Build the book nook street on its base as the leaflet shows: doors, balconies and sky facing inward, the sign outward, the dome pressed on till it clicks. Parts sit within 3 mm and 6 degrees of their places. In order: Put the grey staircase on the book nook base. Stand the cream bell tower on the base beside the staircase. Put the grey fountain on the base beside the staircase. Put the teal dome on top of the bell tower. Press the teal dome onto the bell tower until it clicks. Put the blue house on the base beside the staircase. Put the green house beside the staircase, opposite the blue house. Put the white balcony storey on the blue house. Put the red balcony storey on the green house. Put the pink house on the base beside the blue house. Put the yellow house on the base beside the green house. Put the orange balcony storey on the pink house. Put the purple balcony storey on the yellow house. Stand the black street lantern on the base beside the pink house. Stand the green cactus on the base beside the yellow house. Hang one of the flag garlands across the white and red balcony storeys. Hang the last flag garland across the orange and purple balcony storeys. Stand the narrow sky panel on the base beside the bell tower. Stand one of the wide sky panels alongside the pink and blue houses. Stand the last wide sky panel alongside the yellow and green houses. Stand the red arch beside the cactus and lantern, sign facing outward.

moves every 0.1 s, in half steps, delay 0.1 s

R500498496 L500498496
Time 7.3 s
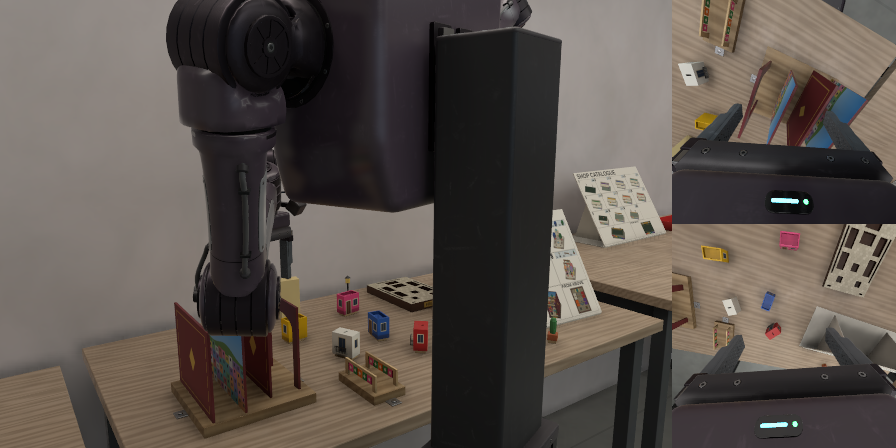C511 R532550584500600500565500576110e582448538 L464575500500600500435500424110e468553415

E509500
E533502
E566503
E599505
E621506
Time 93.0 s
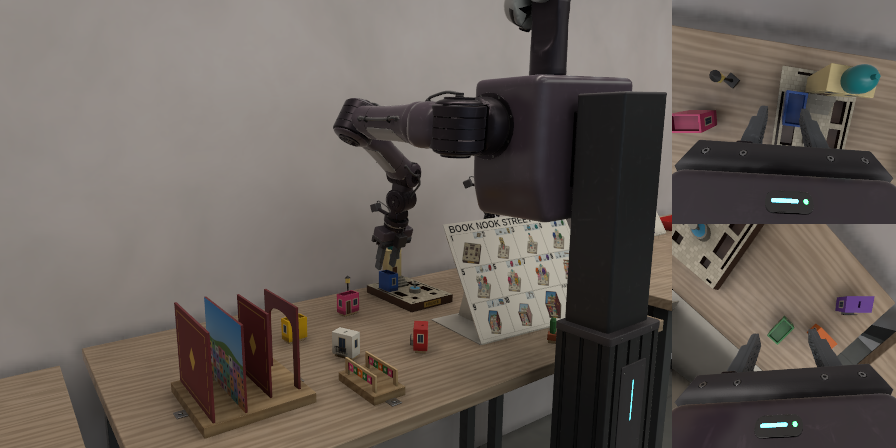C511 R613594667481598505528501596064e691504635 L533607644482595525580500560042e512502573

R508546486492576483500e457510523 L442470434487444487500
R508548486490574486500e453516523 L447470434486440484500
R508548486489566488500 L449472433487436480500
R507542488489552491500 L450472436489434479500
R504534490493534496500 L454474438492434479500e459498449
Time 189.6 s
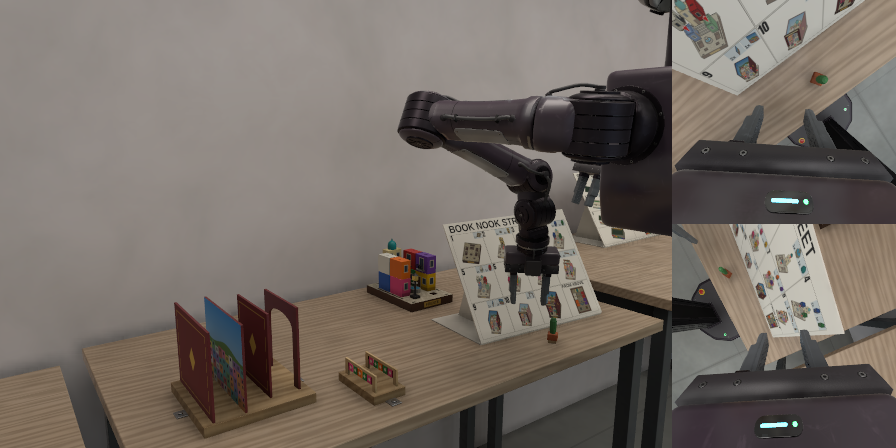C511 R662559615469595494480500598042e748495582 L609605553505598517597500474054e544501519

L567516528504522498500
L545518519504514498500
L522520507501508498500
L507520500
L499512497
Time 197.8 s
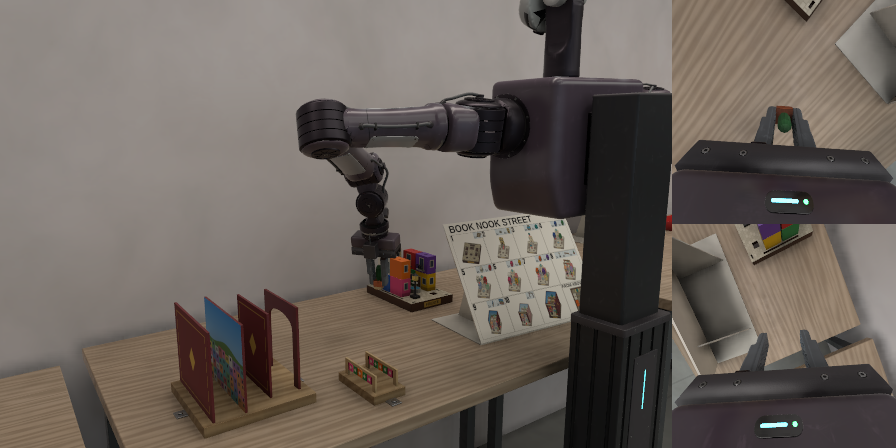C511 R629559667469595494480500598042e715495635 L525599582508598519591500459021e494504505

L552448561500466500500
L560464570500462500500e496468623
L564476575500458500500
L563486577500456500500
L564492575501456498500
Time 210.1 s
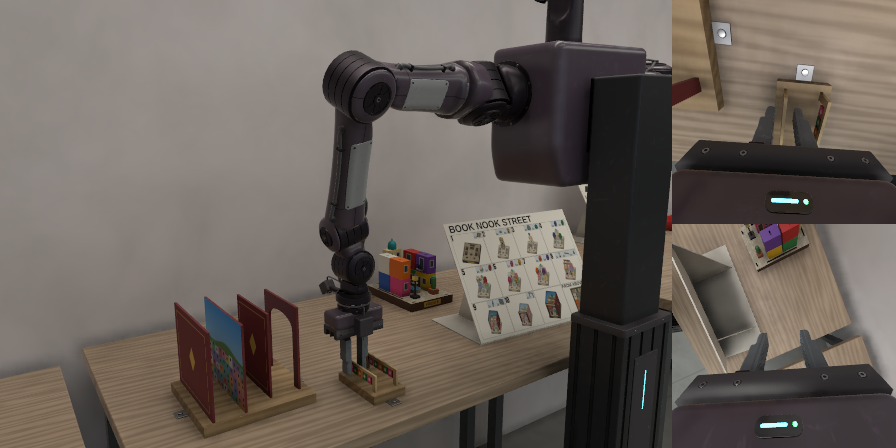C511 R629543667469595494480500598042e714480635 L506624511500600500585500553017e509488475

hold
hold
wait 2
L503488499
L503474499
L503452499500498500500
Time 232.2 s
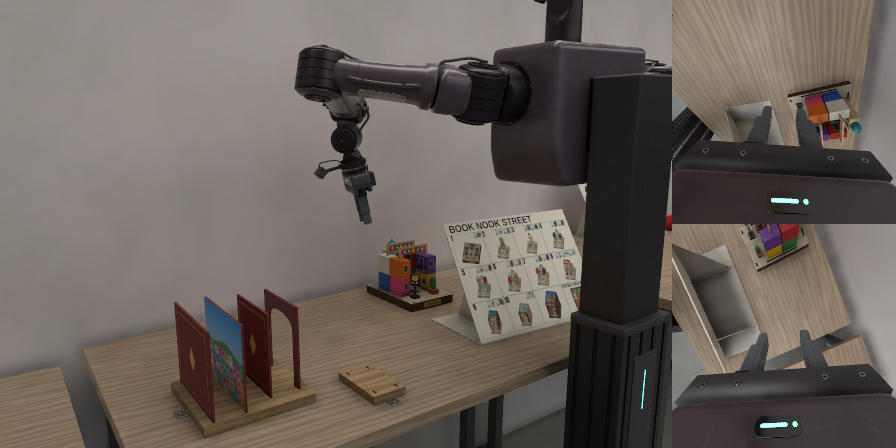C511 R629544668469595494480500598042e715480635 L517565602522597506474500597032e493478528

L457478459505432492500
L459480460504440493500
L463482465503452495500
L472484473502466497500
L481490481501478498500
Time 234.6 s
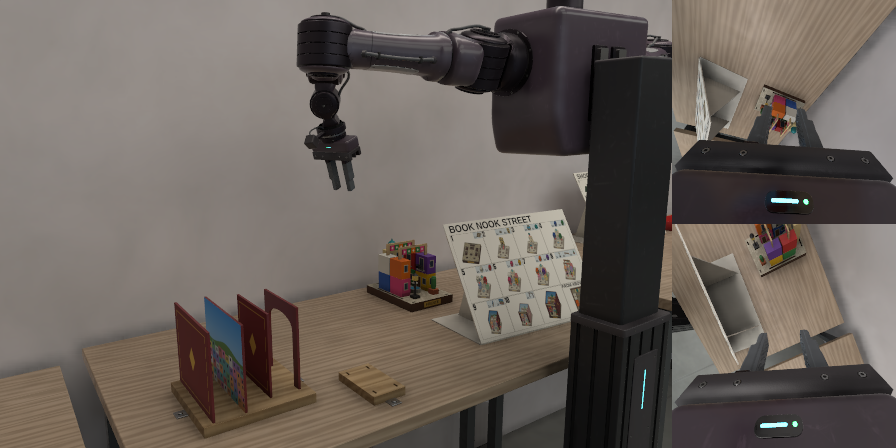C511 R629526668470595494480500598042e715463635 L504542590519595524422500562032e496468500

hold
hold
hold
L497502486500498500500
L487508471500494500500
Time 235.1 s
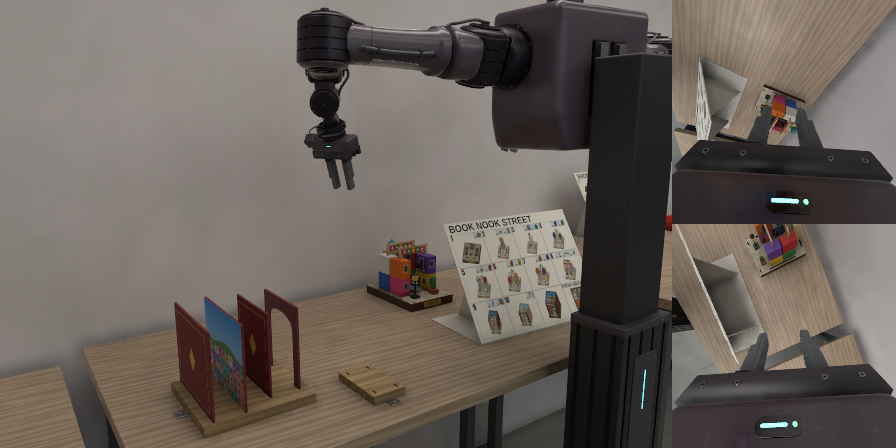C511 R629526668469595494480500598042e715462635 L504542590519595524422500562032e496467500

L476518447500488500500
L468526426500482500500
L461532412499472502500
L456536404499466502500
L455536401497462501500
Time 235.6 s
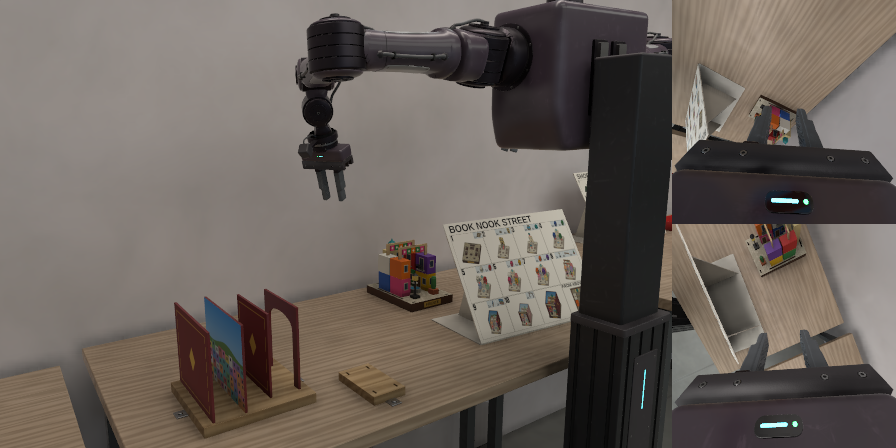C511 R629526668469595494480500598042e715462635 L497548575515595526413500549032e502473485

L455534406497458501500e552526436
L456534409497458501500e556530441
L456534409497456501500
L457534407497456501500
L456534404497456501500
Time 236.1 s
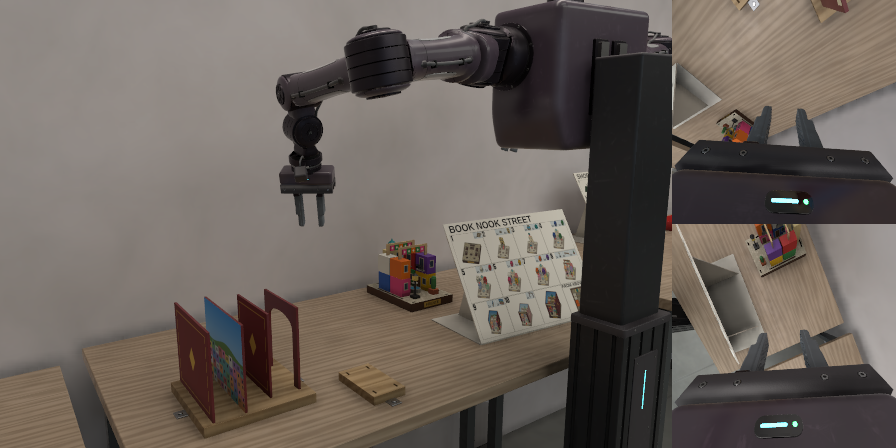C511 R629526668469595494480500598042e715462635 L484558549504596528401500512032e517480466

L456534404497454501500
L456536404497456501500e538514477
L458536405497458501500
L455536406497460501500
L458538405498466499500
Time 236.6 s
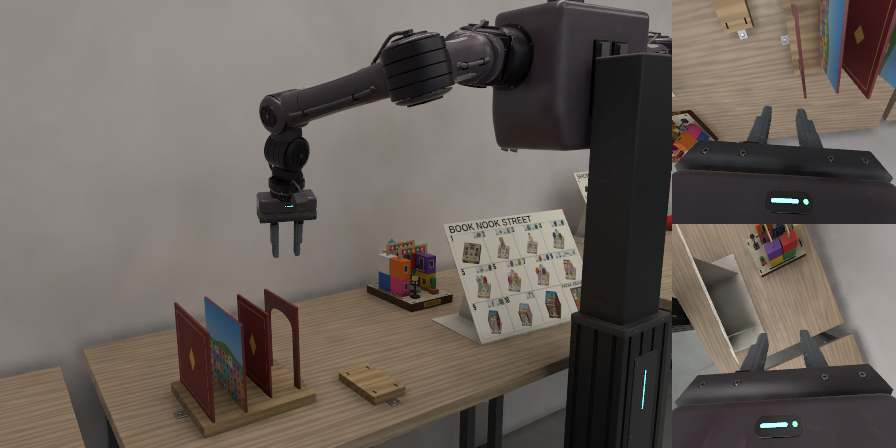C511 R629526667470595494480500598042e714462635 L472568523493597525404500471032e530483458

L462538410498470499500e509510496
L468534426497478501500
L476530447499486502500
L489526472499492502500
L498522492
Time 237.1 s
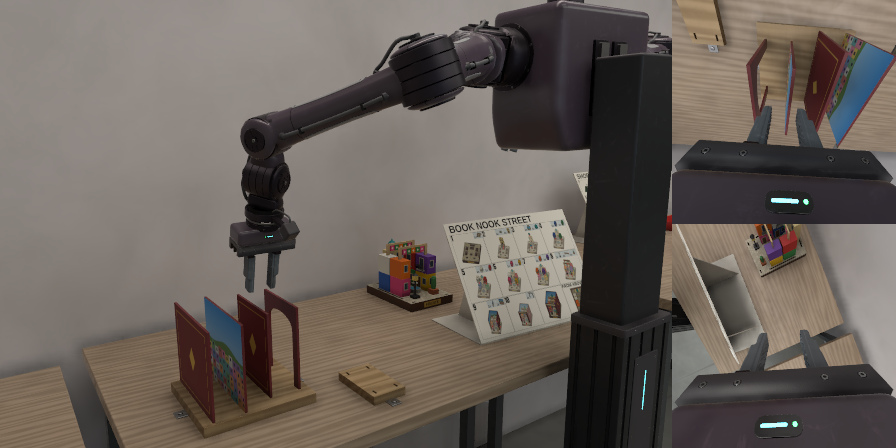C511 R629526667470595494480500598042e714462635 L462578502488597521415501448032e532484457

L501512498
L503502499500500500500
hold
hold
hold
hold
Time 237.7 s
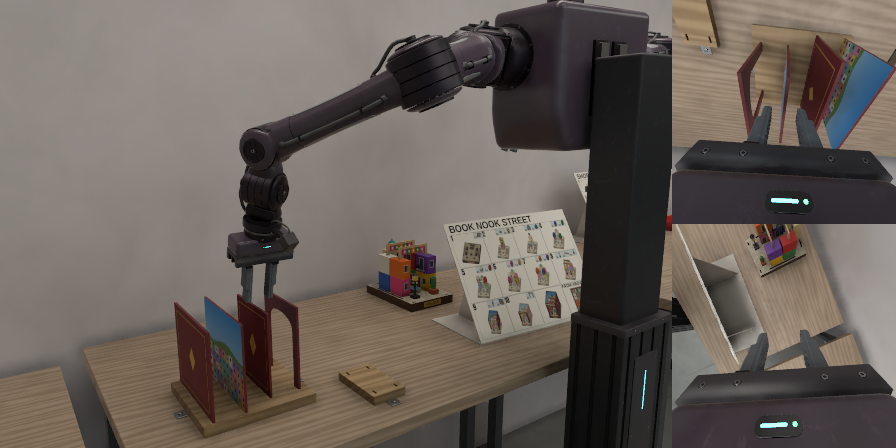C511 R629526667470595494480500598042e714462635 L461582501487597521415500447032e532484457

hold
L504498500
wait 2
L501498498
hold
L502502497
L505510492
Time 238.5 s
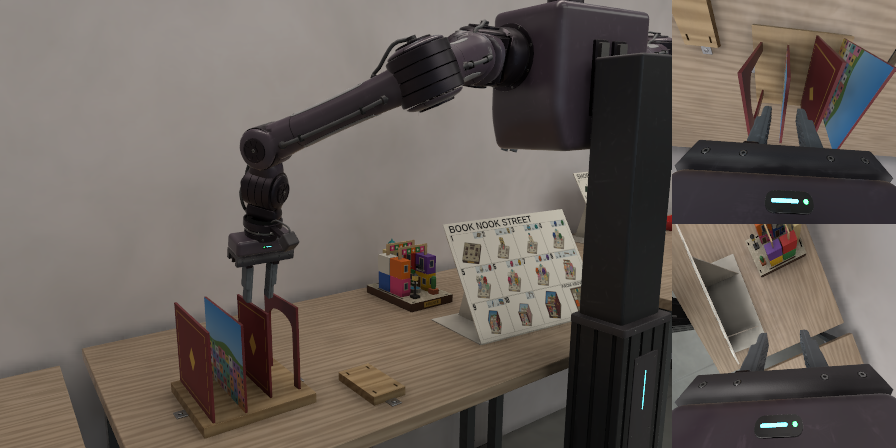C511 R629526667470595494480500598042e714462635 L461582501487597521415500447032e532484457

L505526489500502500492
L504548493
L501552498e485518512
L500542500
L503524499
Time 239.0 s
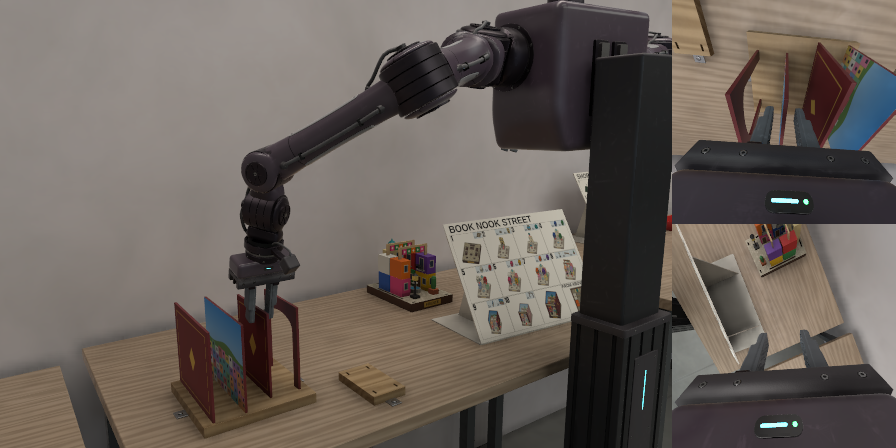C511 R629526667470595494480500598042e714462635 L462592499488597521415500448024e530487459

L504508498
hold
hold
L503498499500500500476
hold
hold
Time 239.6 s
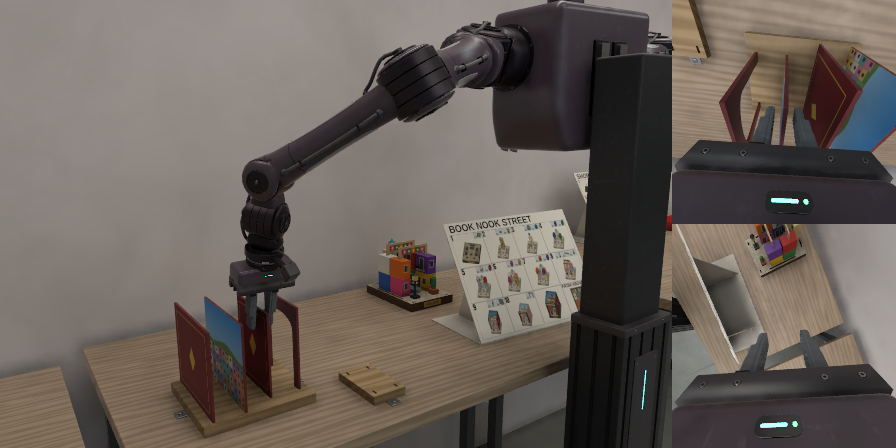C511 R629526667470595494480500598042e714462635 L462594499488597521415500448024e529488459

hold
hold
hold
hold
hold
L503486499
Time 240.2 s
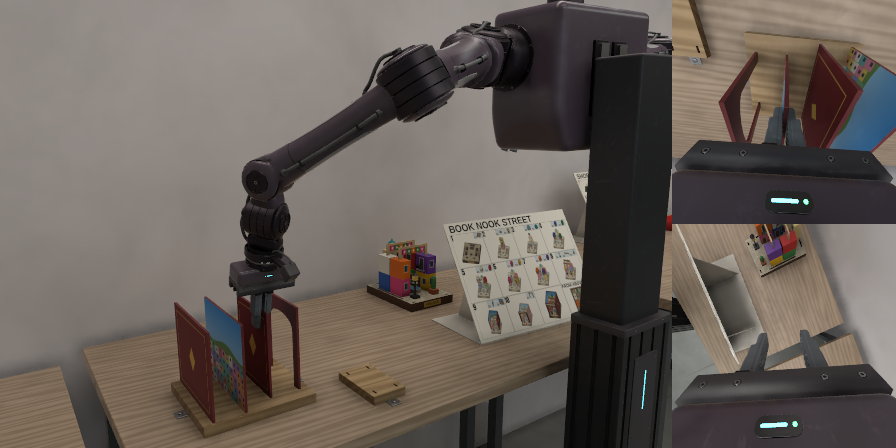C511 R629526667470595494480500598042e714462635 L462594499488597521415500448004e529488459

L504472498
L504454498
L504436498500502500500
L503412502502510501500e518478486
L502392504502516501500e517478487
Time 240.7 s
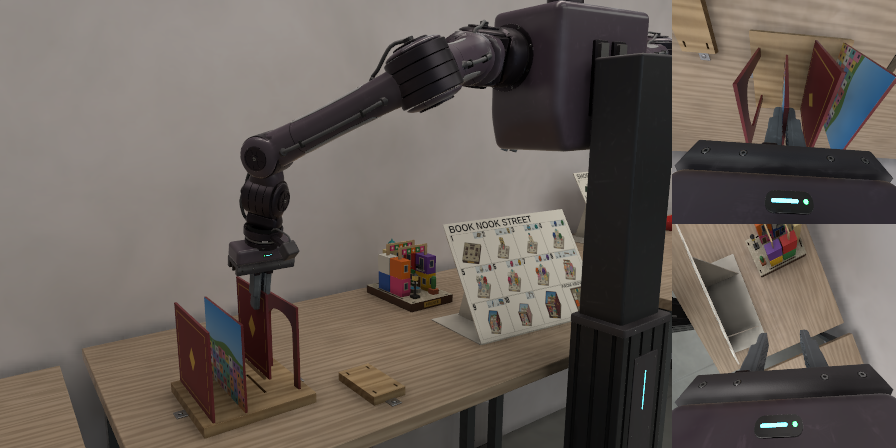C511 R629526667470595494480500598042e714462635 L462583499488597521414500449004e531484457

L500382504502520501500e510476492
L497382508502524501500e498452496
Re500500500 L493386515502526501500e483430504
L488394523500526500500e474426512
L482418533501524498500e462438523
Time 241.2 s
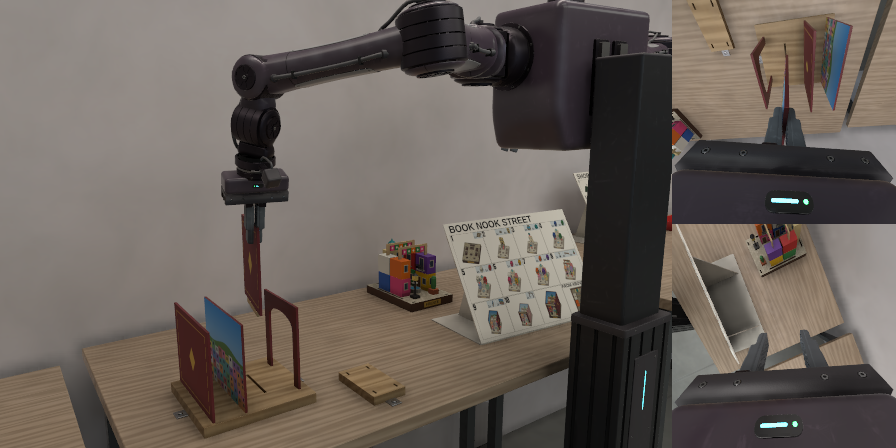C511 R629526667470595494480500598042e714462635 L460551501491597524405499468004e533473455

L475446543503522499500e459450528
L476474565502524501500e452466536
L482492585502528501500e446480542
L503498601502530501500
L526498606502532501500
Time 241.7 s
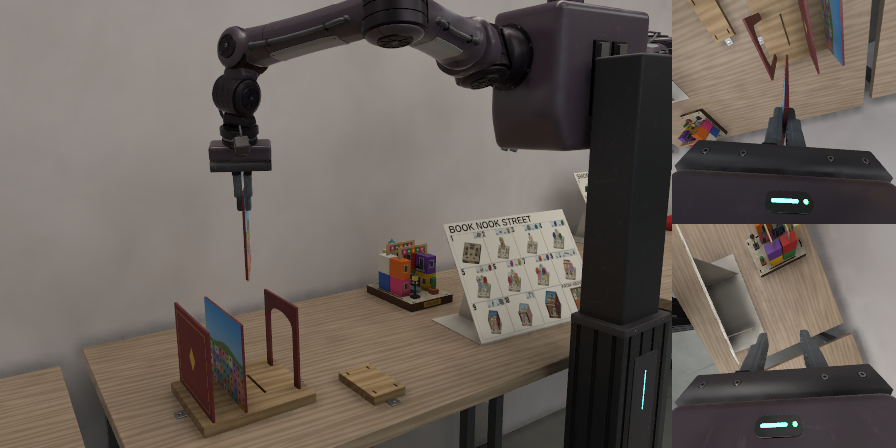C511 R629526667470595494480500598042e714462635 L455542519498596526400500492004e521461464

L544496607504534500500
L557496602504534500500
L566496598503534499500
L570496596503532499500
L571498594503532499500
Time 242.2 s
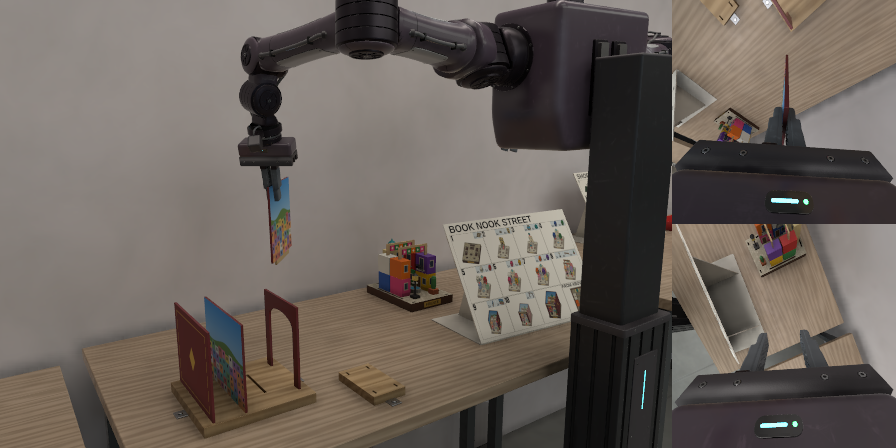C511 R629526667470595494480500598042e715462635 L468542548507596528403500524004e512464472

L575498592503532499500
L578498591503530499500
L580498587501528498500
L581498586501526498500
L580498583503522499500
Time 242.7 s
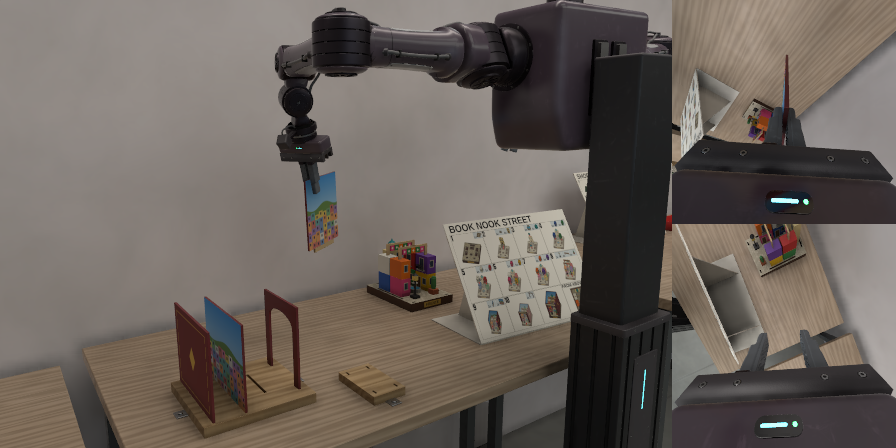C511 R629526668470595494480500598042e715462635 L489542573515595526414500550004e503470484

L570496572503518499500
L557496557501514498500e476514558
L539498539500508500500
L523498524502504501500
L512498507
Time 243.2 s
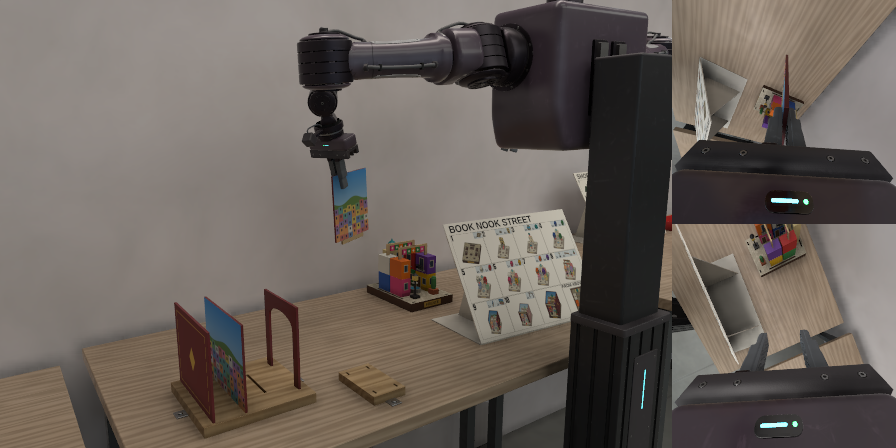C511 R629526668469595494480500598042e715462635 L504541590519595524421500561004e496476499

hold
hold
L501500498
hold
hold
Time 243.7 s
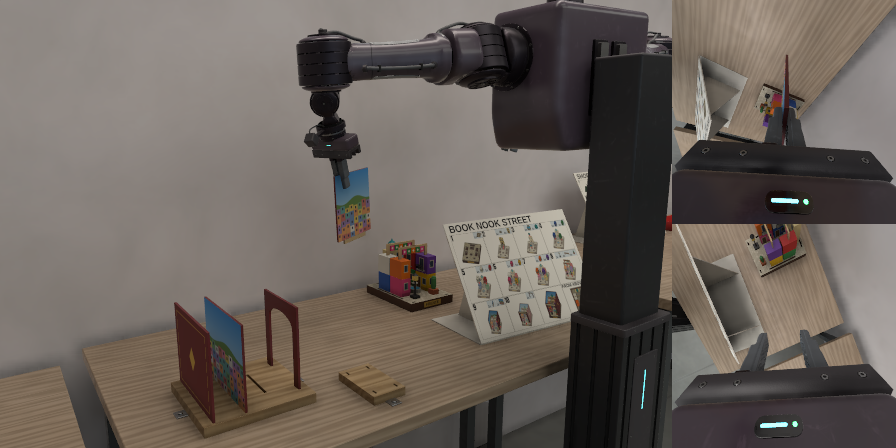C511 R629526667469595494480500598042e715462635 L504541590519595525421500562004e496476500

hold
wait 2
R502504497 L499504497
R502516497e495516504 L499516497e497520508
R501532498e495532504 L501532498e497534508
R501544498e496540502 L501544498e499542506
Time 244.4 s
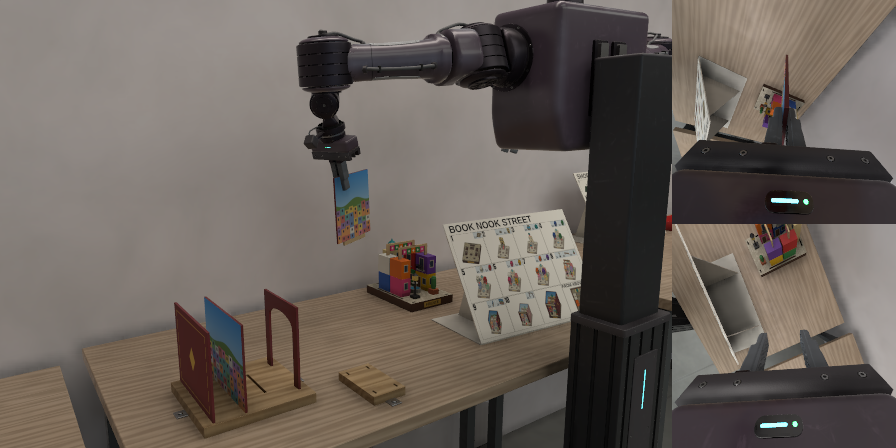C511 R629528667470595494480500598042e715463635 L504543590519595525421500562004e496478500

R501548498e496542502 L501548498e499546506
R501544498e496542502 L502546497e499546506
R501540498e496540502 L502540497e499544506
R501536498e495540504 L501534498e499544506
R502524497e495534504 L501524498e497538508
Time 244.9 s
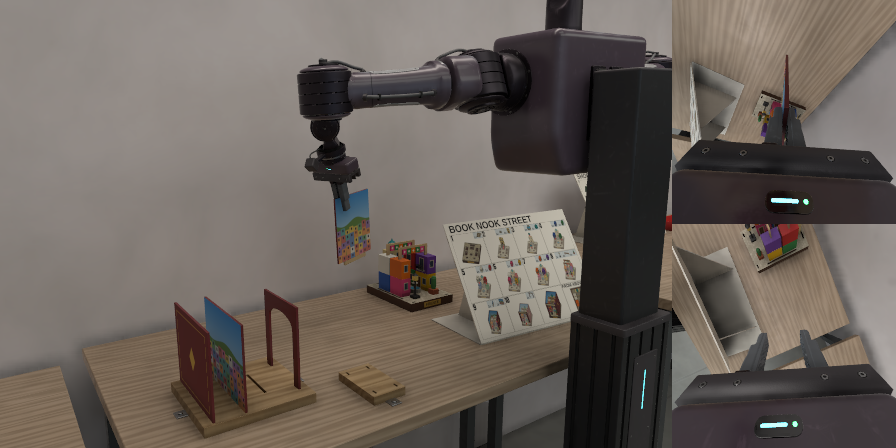C511 R629541668469595494480500598042e715475635 L504556591519595525421500562004e496489500

hold
hold
L502498497500500500500
L502500497
hold
